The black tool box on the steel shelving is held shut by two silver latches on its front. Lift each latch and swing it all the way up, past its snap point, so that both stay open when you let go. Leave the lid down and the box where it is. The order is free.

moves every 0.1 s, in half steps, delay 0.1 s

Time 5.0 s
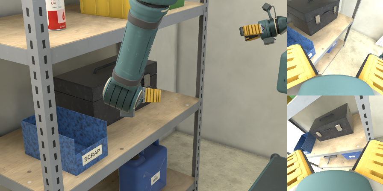C522 R592584609409530527537536586087e660489611 L493596487508539592599503490087e520501422

hold
R500504500 L500504500
R500516500e500516500 L500516500e500516500
R500532500e500532500 L500534500e500532500
R500546500e499546502 L500546500e500546500
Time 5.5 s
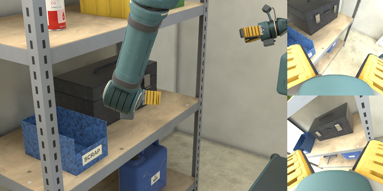C522 R592586609409530527537536586087e660491611 L493598487508539592599503490087e520503422

R500552500e498552503 L500552500e497552501
R500548500e499548502 L500546500e500546500
R500542500e500542500 L500542500e500542500
R500540500e500542500 L500540500e500542500
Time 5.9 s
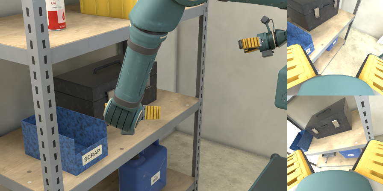C522 R592598609409530527537536586087e660504611 L493610487508539592599503490087e519515422

R500538500e500538500 L500538500e500538500
R500538500e500538500 L500538500e500538500
R500536500e500536500 L500536500e500536500
R500532500e501532498 L500532500e500532500
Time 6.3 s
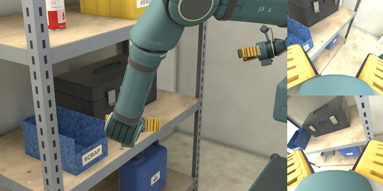C522 R592606609409530527537536586087e660512611 L493618487508539592599503490087e519524422

R500520500e501520494 L500520500e503522499
hold
hold
hold
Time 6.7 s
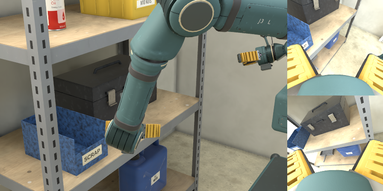C522 R592608609409530527537536586087e660514611 L493621487508539592599503490087e520526422

hold
L500502500
R500498504500496496500 L502502508497502501500
R502490513498490487500 L506506525492502502500
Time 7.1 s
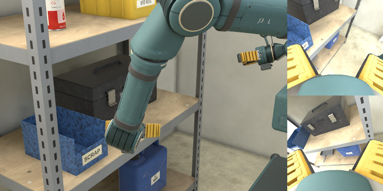C522 R592608609409532526537535586087e660513610 L493621488508539592599503490087e520526422

R504478521497484482500 L509508543486504503500
R508470526496478476500 L513510557482506503500
R511466528493474473500 L514512567477506503500
R515464525491474472500 L513512568477504503500
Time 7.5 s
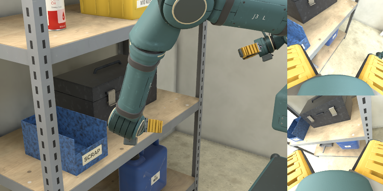C522 R594604613411544514530533589087e660503606 L495623498510549587599504486087e519524428

R515464521494476471500 L511512572477502503500
R512468514495478469500 L509514571477498503500
R507476509497480466500 L508514572480496502500
R500482500498482464500 L506512571480496502500
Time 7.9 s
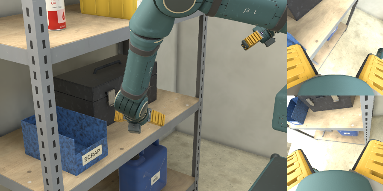C522 R597596617425566495521531593087e658487595 L498626515509564576599503485087e517521444

R489492491501486463500 L503512569481494500500
R478502487505490464500 L500512570481490500500
R466512482510494464500 L497514571483486501500
R456520476514496464500 L495514571486484501500
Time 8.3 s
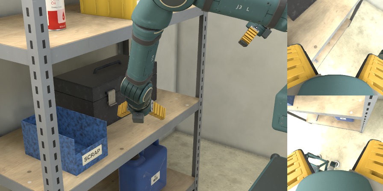C522 R593595616443581492520523595087e651482591 L498628528505573569599502490087e517521455

R444530469518498466500 L493514570487480499500
R434536465519502472500 L490512567488478500500
R427544463521504477500 L489512561490478501500
R417548460523504481500 L485512556491476499500
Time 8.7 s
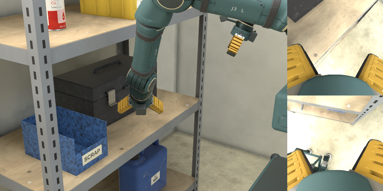C522 R579603608464593505524504597087e628482585 L496632544494579561600502507087e517525469

R410550460523506488500 L484510554494476499500
R407550461523506497500 L485508549494476499500
R408548463520506505460 L483508541496476500500e490554494
R403544467518506513460 L483508541497476501500e491554495
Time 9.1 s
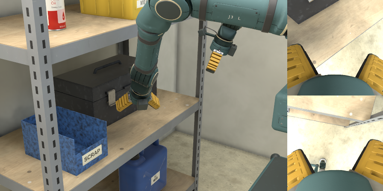C522 R559614600469592522528487595087e611493585 L493634555485582555597502524087e517532472

R396538471518504520460 L478510536497474501500
R396534475517502526460 L482506538500474500500
R394528478513500533460 L483506536500474500461
R393522485511500537460 L482508531500474500500
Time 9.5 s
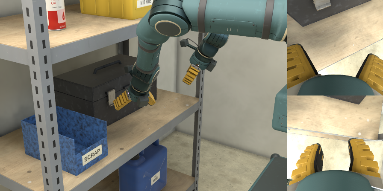C522 R537622594454582533532481593032e602510590 L489635563475583550591502542087e517541475

R397514492509498540468 L483506529500476500500
R403506498506494541500 L484506527500476500500
R406498505504492540500e497576521 L481506528502476501500
R409490511502492539500e496568514 L482506526502476501500
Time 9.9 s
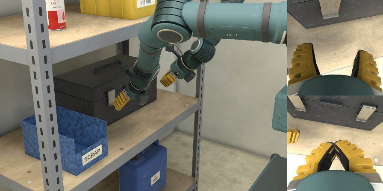C522 R517624593435567536535485593000e599523594 L486637568467583546583501556057e518544480

R407484514500490539500 L483506525502474501500
R406478521500488539500 L483506525502474501500
R406470528499484537500 L481506524502476501500
R403462533499482537500 L480504521503476502500
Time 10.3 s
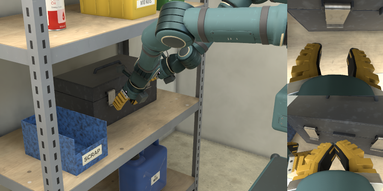C522 R494619596415543529529495595000e598542596 L482638574458582539569501572049e522551488

R415464537499484529500 L483504518503478502500
R436470534498486522500 L487504513502484501500
R460478525499490513500 L491500507500490500500
R485490517 L498500503
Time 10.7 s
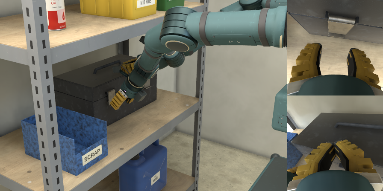C522 R480613601406529520521500598000e598554595 L479639577453581535560500580049e524553492

hold
hold
hold
hold
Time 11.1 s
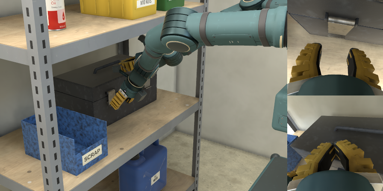C522 R479612603406528519520500598000e598556595 L479639577453581535559500581049e524554493

R483514513 L484524511
R469526524 L467548524
R474534520 L465550528
R489526510 L471530522
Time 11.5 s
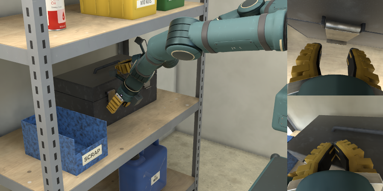C522 R475617606406528519519500598000e596564591 L473646581453581534559500581049e530564499

R501518503e498520492 L479512515
R502518501e499510495 L487506511
L492504505
L496504502
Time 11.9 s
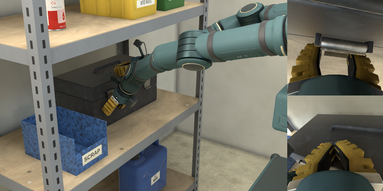C522 R474617606406527519520500598000e595566590 L471647583453581535559500581049e535571503

hold
L497504501500500500490
L497504501500500500490
L497504501500500500490
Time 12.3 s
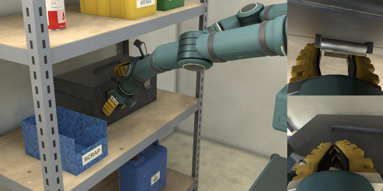C522 R474617606406527519520500598000e595566590 L470647583453581535559500580049e535571503

hold
L497504501500500500460
L497504501500500500460
R503518499 L497502501500500500467
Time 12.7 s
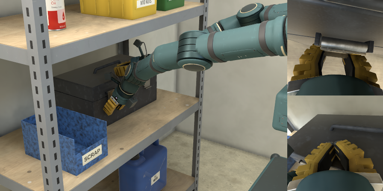C522 R474617606406527519520500598000e595566590 L470648583453581535560500580030e535571503

hold
L500500500
L503494499
L508488495
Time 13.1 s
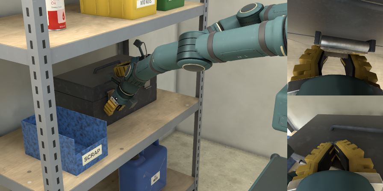C522 R474617606406527519520500598000e595566590 L471649583453581535560500580021e534570503

L509478493
L510474492
L513472489
L517470487502498504506
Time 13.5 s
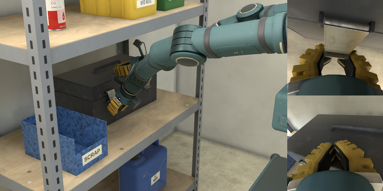C522 R474617607406526520520500598000e595566590 L474647581453581535560500580014e530566499

L513460489509498512500
L507452492515500521500
L499448495518500525500
L497448498520498526500
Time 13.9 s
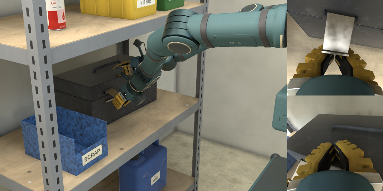C522 R474617607406526520520500598000e595567590 L477637579443570542560501580023e524554492

L493452503521498527500
L491460507520500526523
L490464508513502517500
L501490503
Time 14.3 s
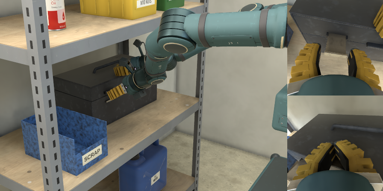C522 R474617607406526519520500598000e595566590 L476629579432554550559500581057e522554488

L502500501502500501500
hold
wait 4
L497504501
hold
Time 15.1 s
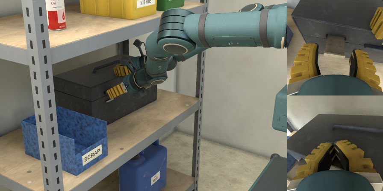C522 R474617607406526519520500598000e595566590 L476628579432553550559500580057e521554487

hold
hold
R509500493 L528496480
R515486490 L554492460
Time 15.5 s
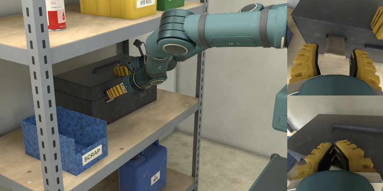C522 R474617607406527519520500598000e595566590 L477628579432553550559500581057e521554487

R534480494498498492500 L550486463502506504500
R552486506496498484500 L536482482506510506500
R576500517493500473500 L527476505509516508500
R594508522492504467540 L522468525512520512460
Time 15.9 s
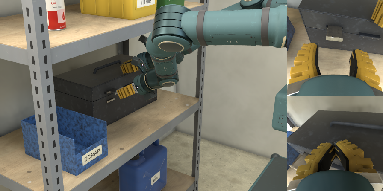C522 R483615606408536518519500598000e599555596 L487625573433550556564499577057e518550479

R599516529490512466540 L516466547512522512460
R596526534488516465540 L510468569512522512460
R580536534489520468540 L501472580511518509500
R564542534491524469537e472446469 L497476582509516508460
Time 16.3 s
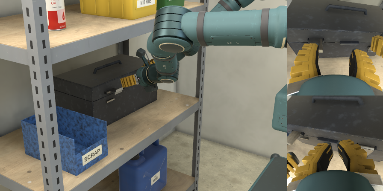C522 R505620613423560523530502595036e604532599 L489617587440538570576499565037e519552482

R544546531490526471500e451464454 L496482581508514507463
R531552530490528473500e436482443 L493484582508512507500
R515558530491532476500 L490486583508512507500
R502558524492530479500 L489488580506510506500
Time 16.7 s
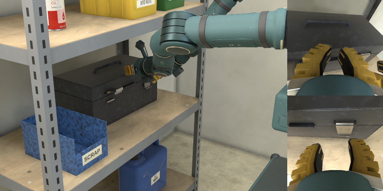C522 R512631620442575531549502587049e592529588 L488613605445531578582500557000e525557494

R493546519494524483500 L491494562505508503500
R490532513496518488500 L495496544503506502500
R491514504499510495500 L497498521
hold
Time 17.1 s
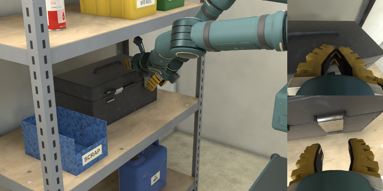C522 R511639622453581535560500580049e580535575 L487612615448528581584500554000e531561502

R501500503
hold
hold
hold
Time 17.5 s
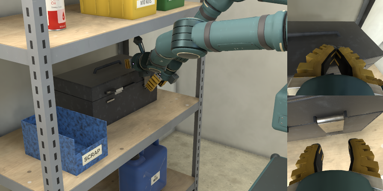C522 R511639623453581536560500580049e579535574 L487612615448528581584500554000e531561502

L500498500
hold
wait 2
R487526513 L486512515
R474548524 L474526524
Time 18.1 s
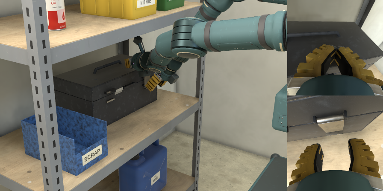C522 R511639623453581536560500580049e579535574 L487612615448528581584500554000e531561502

R470550526 L480534518500500500500
R471530522 L491526507
R477514514 L498518499
R486508508 L500518500
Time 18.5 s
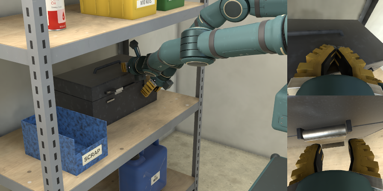C522 R504647628453581535560500580049e576554569 L483617618448527581584500554000e538570508

L501520498
L503520499
R496502502500500500490
R498502503500500500490
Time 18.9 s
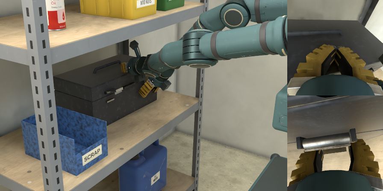C522 R503648629453581535560500580049e576555568 L483617618448526581584500554000e538571508

R496502502500500500490
hold
hold
R500502504501500498460
R500502504501500498490
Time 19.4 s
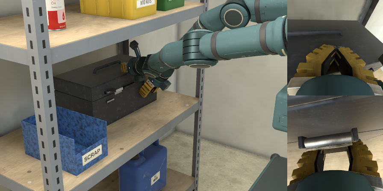C522 R503648628453581535560500580042e576555568 L483617618448526581584500554000e539571508

R500502504500500500460
R498502503
hold
hold
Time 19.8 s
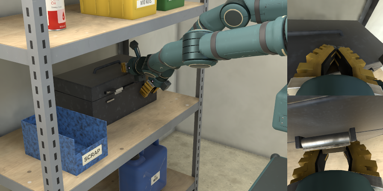C522 R503648629453581535560500580032e576555568 L482617618448526581584500554000e538571508

hold
hold
hold
hold
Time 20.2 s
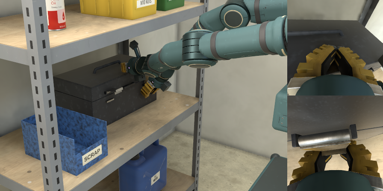C522 R504649629453581535560500580017e576556568 L482617618448526581584500554000e538570508

R500502500500500500500 L499502502500500500500
hold
hold
R500500500
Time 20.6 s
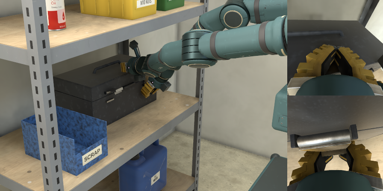C522 R503649629453581535560500580014e576556568 L482617618448526581584500554000e538570508

hold
R500500500500500500523
hold
hold
hold
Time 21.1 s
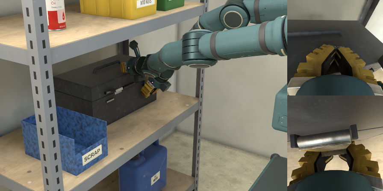C522 R503649629453581535560500580014e576556568 L482617618448526581584500554000e538570508

hold
hold
R500500500
R499494502
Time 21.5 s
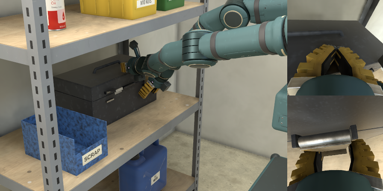C522 R503649629453581535560500580049e576556568 L482617618448526581584500554000e538570508

R497490501
hold
hold
hold
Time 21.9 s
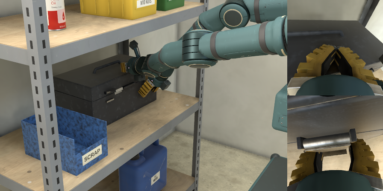C522 R503647629453581535560500580049e576555568 L482617618448526581584500554000e539570508

R500500500 L501508498498500499500
R501498498500500500460 L501514498497500498500
R500498500500500500460
R498502499500500500460
R500504500500500500460
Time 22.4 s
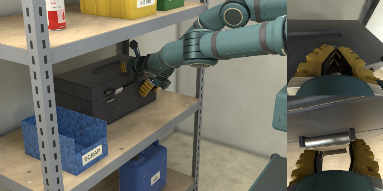C522 R503647629453581535560500580036e575554568 L482617618447527581584500554000e539570508

R498502499500500500490
R497496501500500500490 L503514499
R497490501502500501490
R504484498501500503490
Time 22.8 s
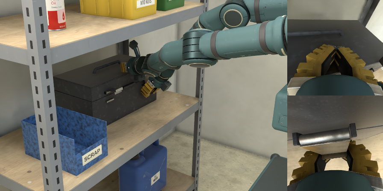C522 R504648628454581535560500580016e576555568 L482617618447527581584500554000e539570508

R511476490499500502490 L503514499499502497500
R517472487500500500490
R520470486502500501510
R518466490508500510507
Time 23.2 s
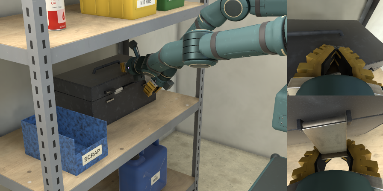C522 R507646626453581535560500580015e576547571 L482617619448527581584500554000e539571508

R511462493513500517500
R506458494516500524500e562472579
R500450500519500527500
R490442505522500529500
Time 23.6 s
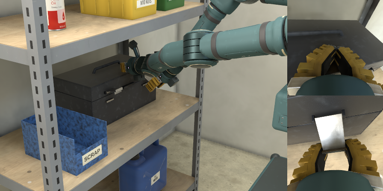C522 R510638623443570543560500580035e590537588 L482617618448527581584500554000e539571508

R485444510522500529521
R487462506514500523500 L505516499
R492474505507500511500
R497488501
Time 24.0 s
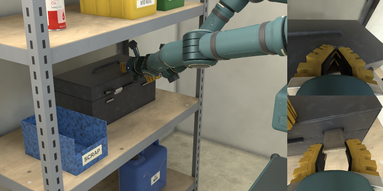C522 R509629625433554551560500580037e595537593 L482617618448527581584500554000e539571508

hold
hold
hold
hold
